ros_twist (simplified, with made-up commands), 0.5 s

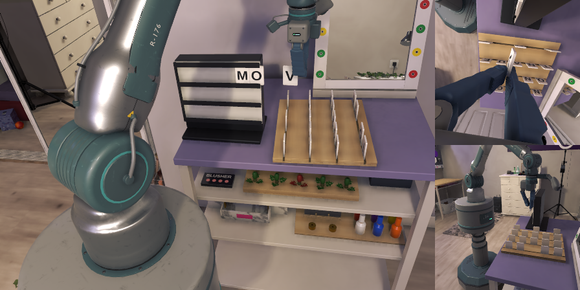R 630 -38 213, -1 -1 -100, 96 28 -1, 3. Camera -179 -437 638, 60 54 -58, 61 -79 -11

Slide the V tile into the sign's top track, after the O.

twist: {linear: {x: -0.031, y: 0.075, z: -0.002}, angular: {x: 0.00, y: -0.01, z: 0.18}}
gripper: {position: 0.000}
